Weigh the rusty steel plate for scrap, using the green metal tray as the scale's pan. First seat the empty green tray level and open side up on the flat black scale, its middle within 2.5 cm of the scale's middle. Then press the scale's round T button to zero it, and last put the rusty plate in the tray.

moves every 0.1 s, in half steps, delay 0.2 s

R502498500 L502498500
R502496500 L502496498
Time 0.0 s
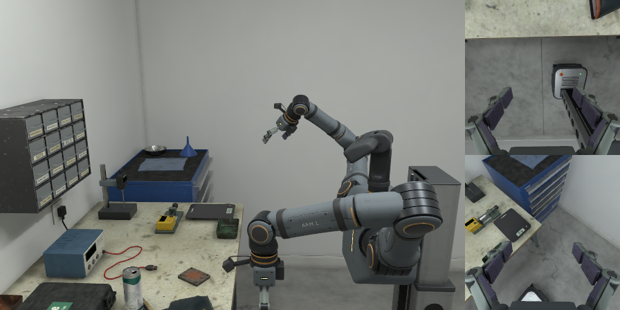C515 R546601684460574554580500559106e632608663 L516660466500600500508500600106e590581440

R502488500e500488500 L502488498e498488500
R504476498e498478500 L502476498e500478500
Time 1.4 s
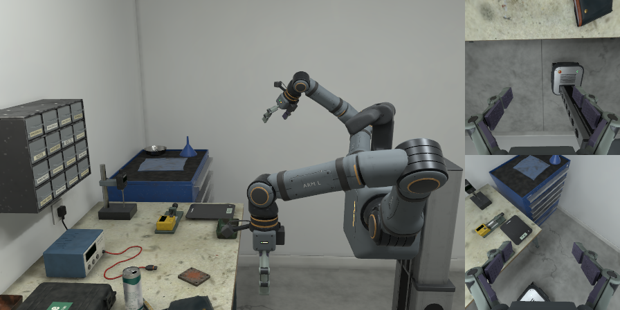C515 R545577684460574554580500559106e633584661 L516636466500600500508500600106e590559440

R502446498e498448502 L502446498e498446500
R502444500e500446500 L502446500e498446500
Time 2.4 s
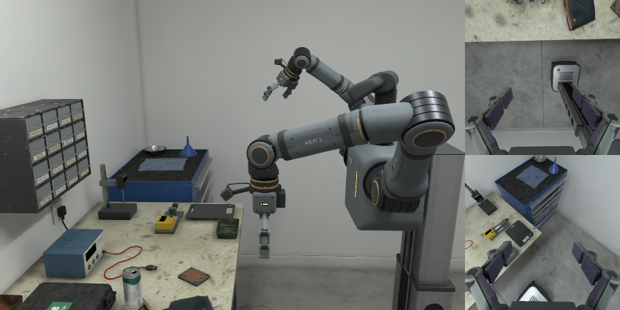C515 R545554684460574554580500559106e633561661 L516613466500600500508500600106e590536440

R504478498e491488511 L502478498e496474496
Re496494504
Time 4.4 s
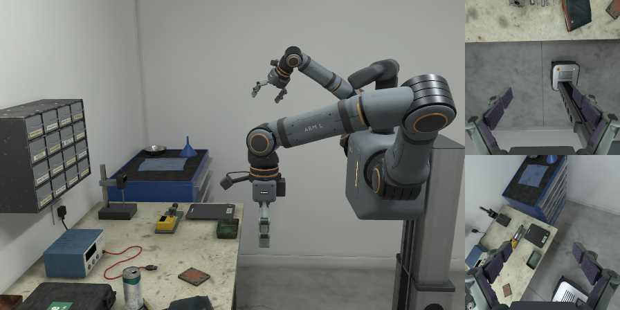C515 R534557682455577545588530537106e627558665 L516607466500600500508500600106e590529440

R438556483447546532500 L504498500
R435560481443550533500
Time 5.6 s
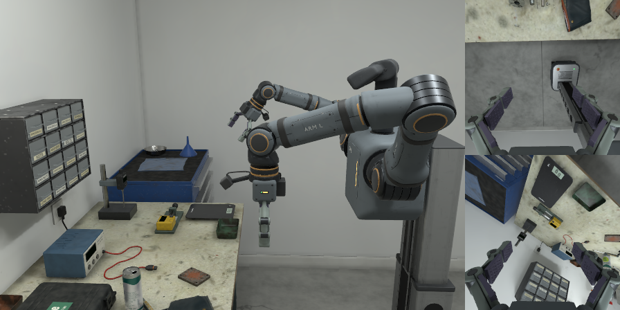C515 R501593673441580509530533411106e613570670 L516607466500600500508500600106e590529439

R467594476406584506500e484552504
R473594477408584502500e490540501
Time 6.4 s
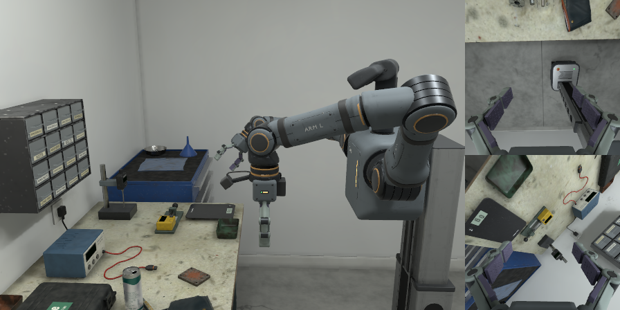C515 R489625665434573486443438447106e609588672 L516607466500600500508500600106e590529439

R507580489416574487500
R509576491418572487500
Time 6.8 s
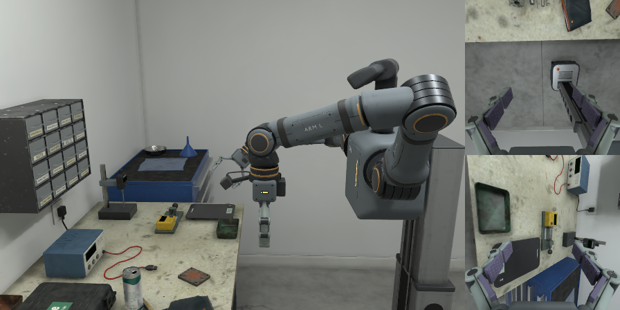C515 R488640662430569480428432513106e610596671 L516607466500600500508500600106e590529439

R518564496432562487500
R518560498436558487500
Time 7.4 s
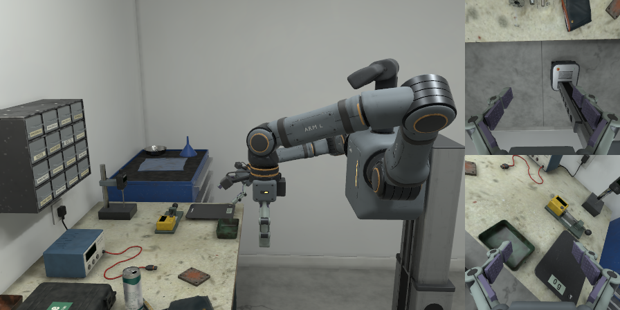C515 R491658662426564479451471582106e613604669 L516607466500600500508500600106e590529439

R518534500463532492500
R516526500469526493500
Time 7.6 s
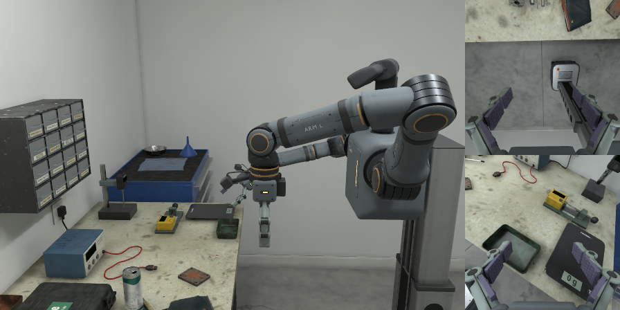C515 R492662662425563479463486592106e614606668 L516607466500600500508500600106e590529439

R512520501475522495500
R510514501481518496500
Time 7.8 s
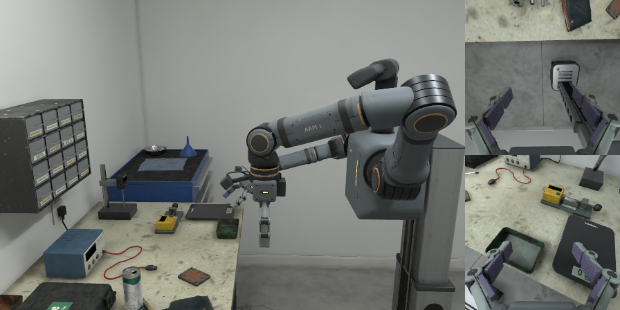C515 R494665662424562479472498596106e615607668 L516607466500600500508500600106e590529439

R508508499488512497500
R506504499
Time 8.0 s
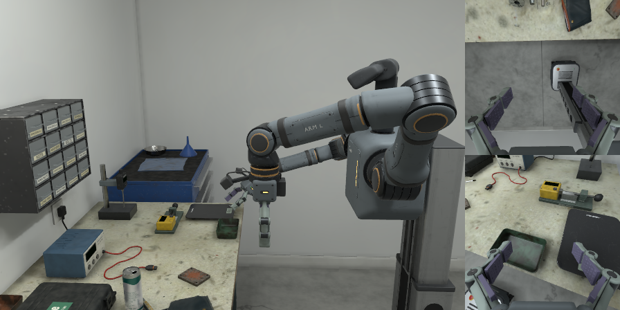C515 R495667662424561480479507598106e616608667 L516607466500600500508500600106e590529439

hold
hold
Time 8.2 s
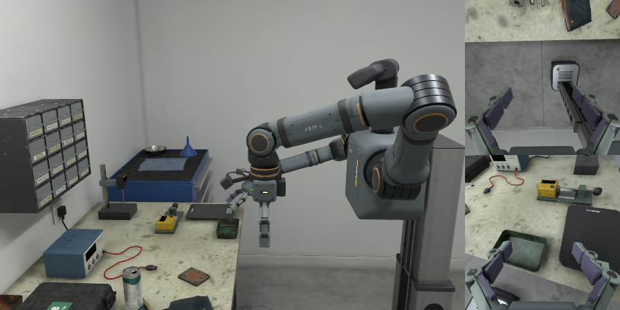C515 R495668662423561480484511598106e616609667 L516607466500600500508500600106e590529439

hold
hold
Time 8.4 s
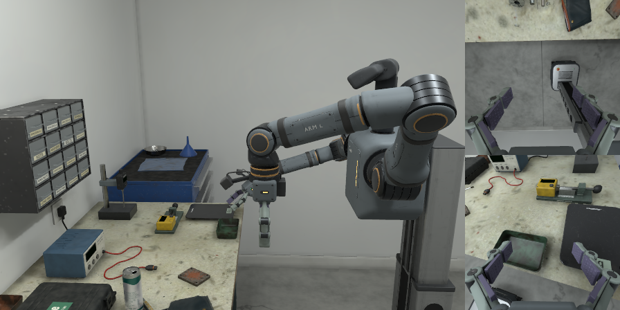C515 R495669662423561480485512598106e616609667 L516607466500600500508500600106e590529439

hold
R504496498
R506494497
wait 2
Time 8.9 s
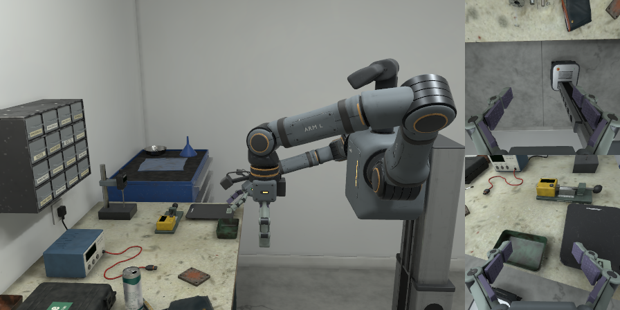C515 R495669662424561480484512598106e616609667 L516607466500600500508500600106e590529439

hold
R504518498500500500460
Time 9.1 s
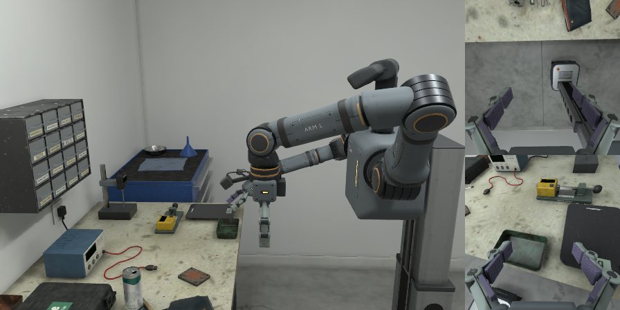C515 R496669662424561480484512598106e616608667 L516607466500600500508500600106e590529439

R504540496500500500460
R503564494500500500460
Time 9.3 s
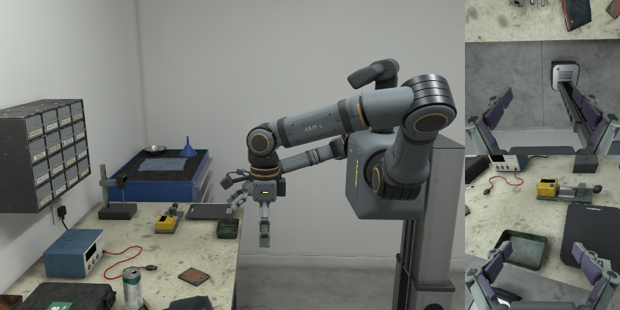C515 R496669662424561480484512598106e616607667 L516607466500600500508500600106e590529439

R504572496500500502460
R504564496500500502460
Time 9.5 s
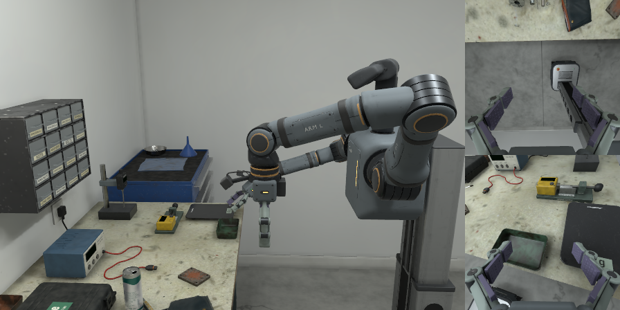C515 R496671662424561480484512598105e617612666 L516607466500600500508500600106e590529439

R502546498500500500460
R502522498500500500469
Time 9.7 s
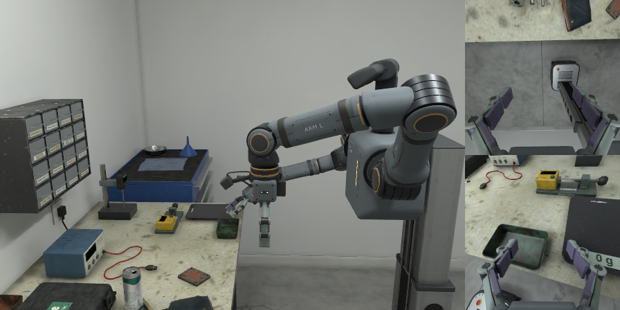C515 R496677661424561480484512598084e617620662 L516607466500600500508500600106e590529439

hold
hold
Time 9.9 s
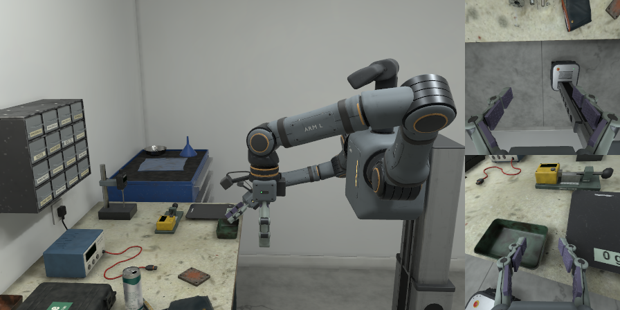C515 R496682661423561480484512598055e617625658 L516607466500600500508500600106e590529439

R502498500502500500462
R502498500
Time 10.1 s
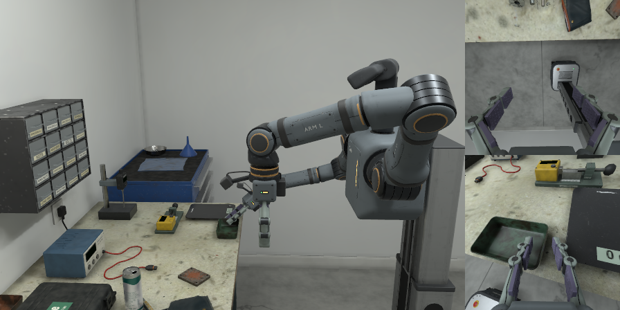C515 R496684661423561480484512598039e617627658 L516607466500600500508500600106e590529439

hold
hold
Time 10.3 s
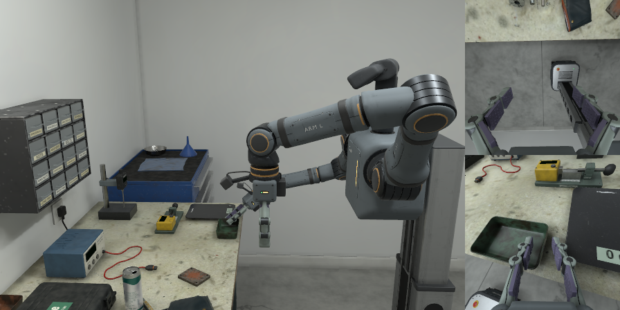C515 R496684661423561480484512598033e617627658 L516607466500600500508500600106e590529439

hold
hold
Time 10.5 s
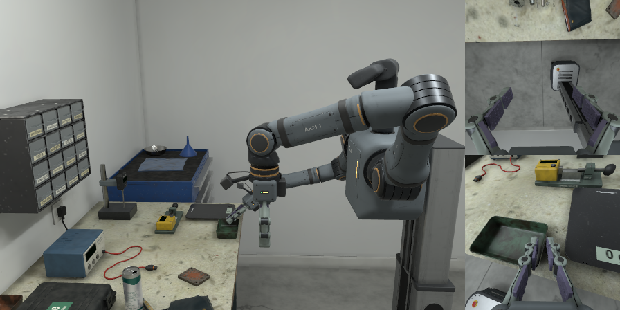C515 R496684661423561480484512598010e616627657 L516607466500600500508500600106e590529439

hold
hold
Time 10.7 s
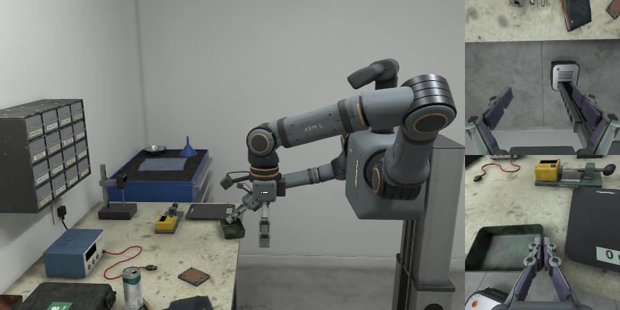C515 R496684661423561480484511598003e616627657 L516607466500600500508500600106e590529439

R499476508498504500500
R496454517498508500500
R488422534500514500500
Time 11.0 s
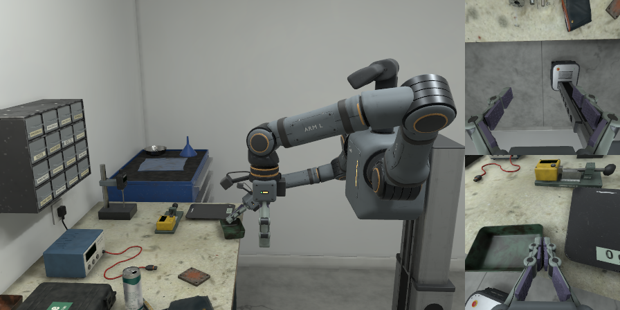C515 R496684661423561480484511598003e617627658 L516607466500600500508500600106e590529439

R483410548500516500500
R474416569
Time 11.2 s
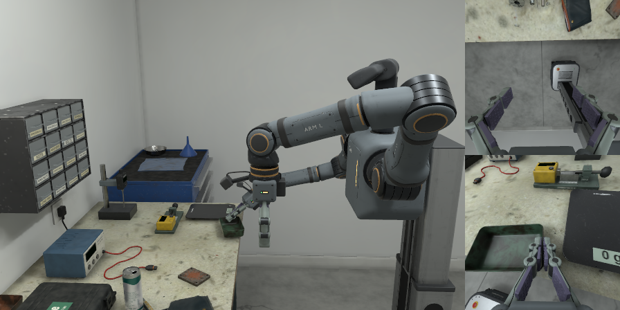C515 R495681663423561482486512598003e617624659 L516607466500600500508500600106e590529439

R466438588500508500500
R458464607500508502500
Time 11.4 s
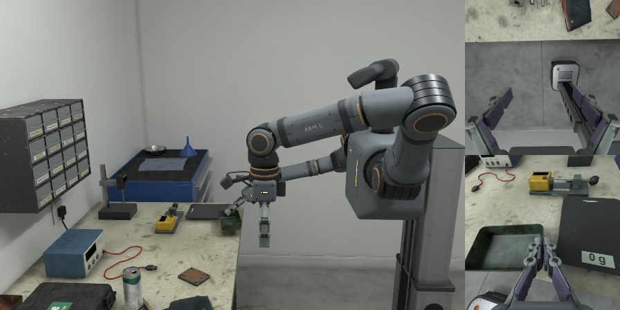C515 R494674666422561485491512599003e616618663 L516607466500600500508500600106e590529439

R453484618500512502500
R451502622500522502500
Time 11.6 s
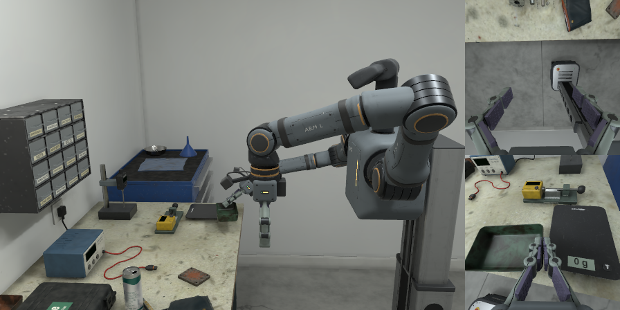C515 R491668673422562487493512599003e613615665 L516607466500600500508500600106e590529439

R453514620500532500500
R456530610502538500500
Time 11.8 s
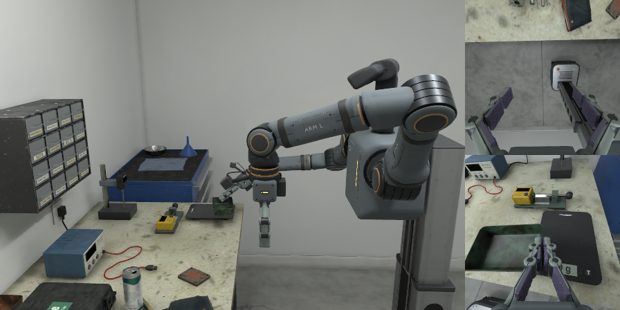C515 R487666683422561489495512599003e608620662 L516607466500600500508500600106e590529439

R463542597502538500500
R472546574502532500500
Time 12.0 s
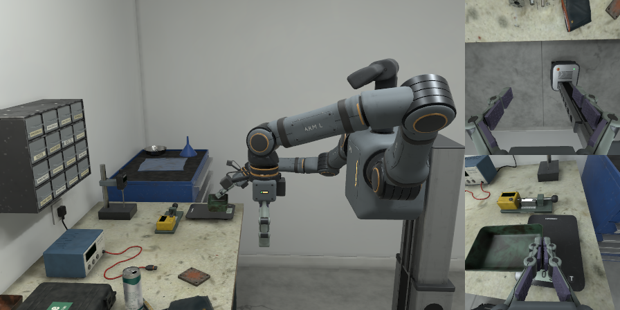C515 R483667694421561494503513599002e600624659 L516607466500600500508500600106e590529439

R480540553502524500500
R489526527502514500500
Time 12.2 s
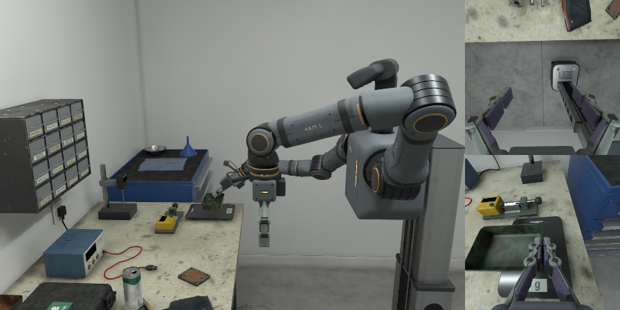C515 R479670703421561503513512598002e591626656 L516607466500600500508500600106e590529439

hold
hold
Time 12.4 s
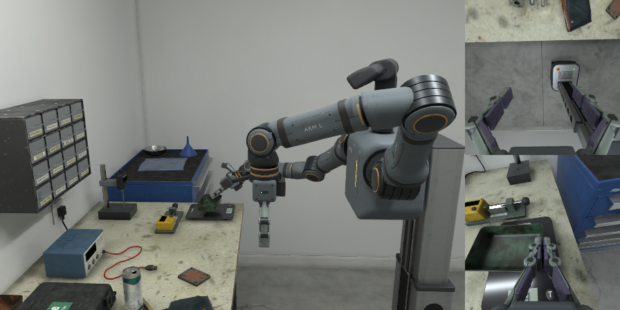C515 R477674708421561509521512597002e585626653 L516607466500600500508500600106e590529439

hold
hold
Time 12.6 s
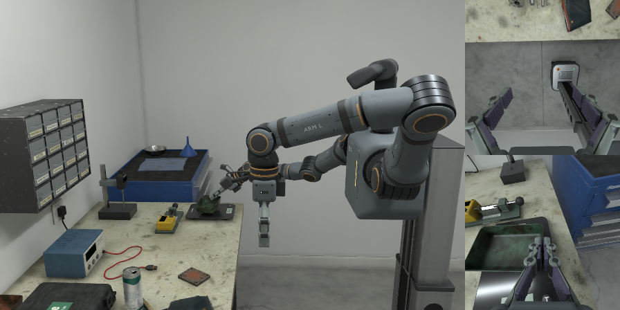C515 R476676710422561512524512596002e583625652 L516607466500600500508500600106e590529439

hold
hold
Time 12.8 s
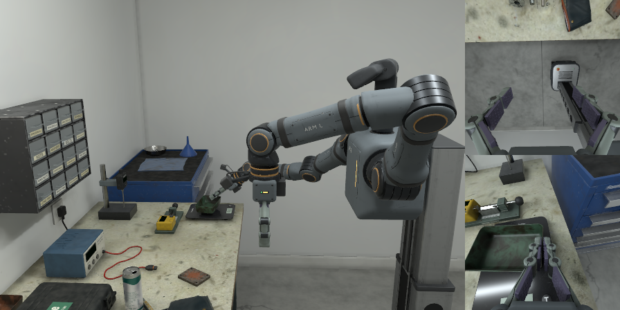C515 R476676710422561512524512596003e583626652 L516607466500600500508500600106e590529439

hold
hold
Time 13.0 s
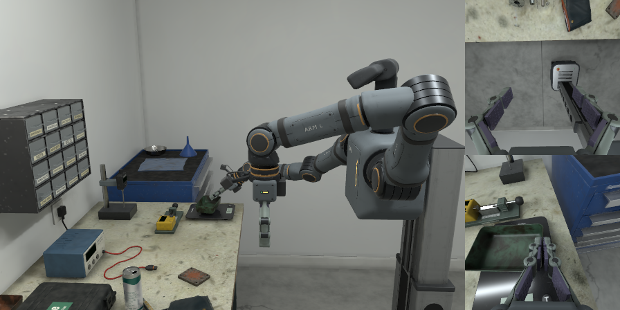C515 R476676710422561512524511596003e583626652 L516607466500600500508500600106e590529439

hold
R504500498
R504504498
R502508498
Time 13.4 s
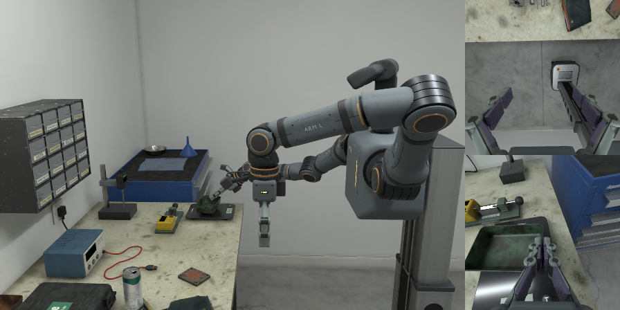C515 R476676710422561512524512596002e583626652 L516607466500600500508500600106e590529439

R502508498
R502508498
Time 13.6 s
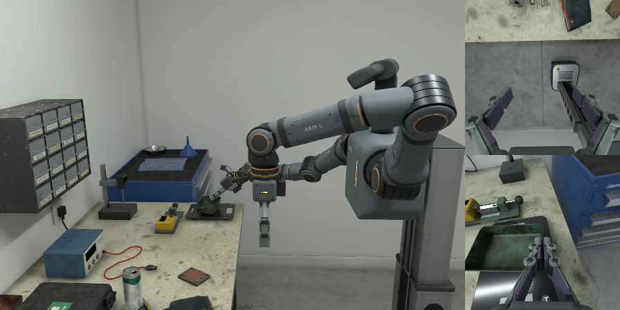C515 R476677710422561512524511596002e583626652 L516607466500600500508500600106e590529439

R502508496
R504506498
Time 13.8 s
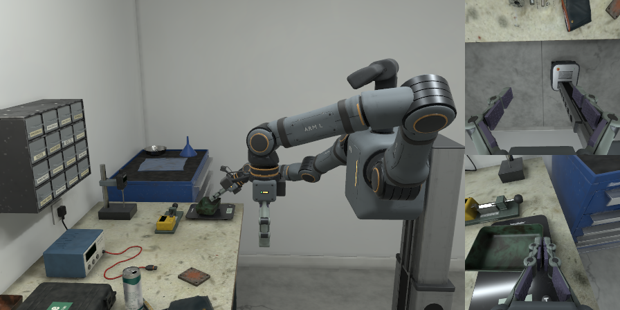C515 R476678710422561512524512596002e582626652 L516607466500600500508500600106e590529439

R504506498
R504504500
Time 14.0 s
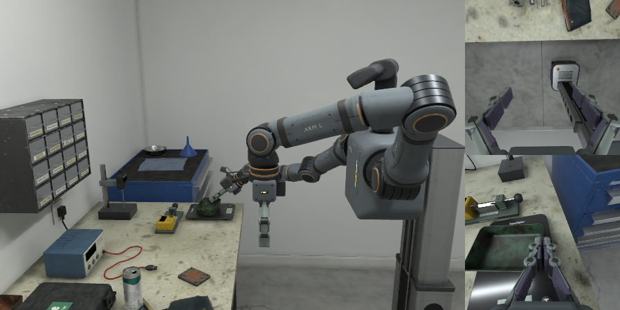C515 R476679710422561512524512596002e581626651 L516607466500600500508500600106e590529439

R502506498
R502508498
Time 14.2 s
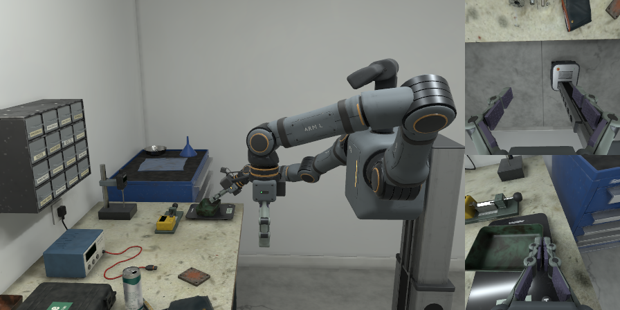C515 R476679710422561512524512596003e581626651 L516607466500600500508500600106e590529439

R502498498
hold
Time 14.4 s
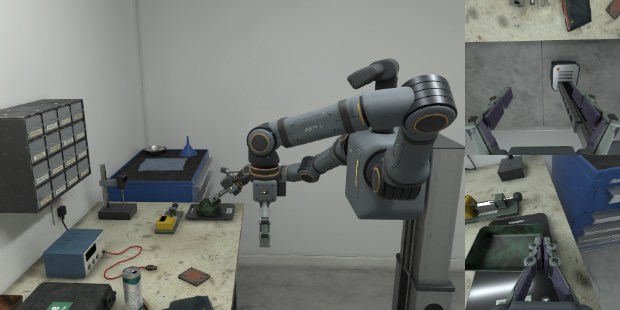C515 R476679710422561512524512596003e580626651 L516607466500600500508500600106e590529439

hold
hold
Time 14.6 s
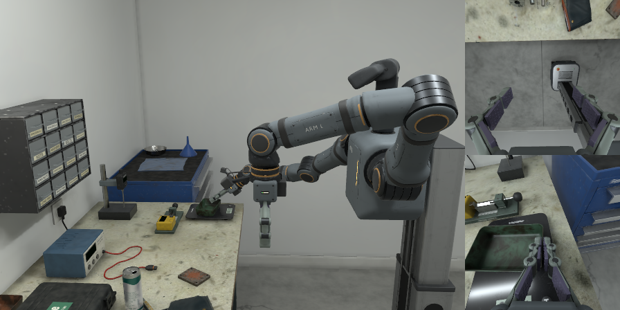C515 R476679710422561512524512596003e580625651 L516607466500600500508500600106e590529439

hold
hold
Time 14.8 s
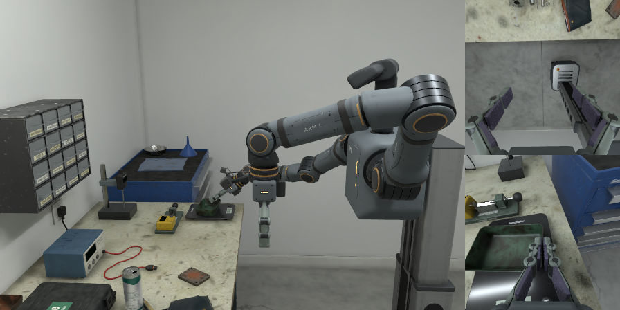C515 R476679710422561512524512596003e581626651 L516607466500600500508500600106e590529439

R504498498500500500518
hold
